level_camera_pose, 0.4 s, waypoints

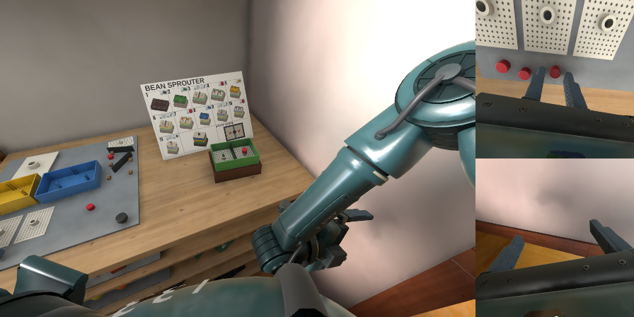R 249 395 184, 91 33 25, 24 -91 33, 110. L -587 454 165, 0 100 -1, 96 0 28, 31. Base. Camera 488, 0 67 74, 100 0 0
R562599296591533525524409533110 L353613291500600499596500528031 B500500500

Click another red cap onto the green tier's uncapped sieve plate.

L353617291500600499596500528031
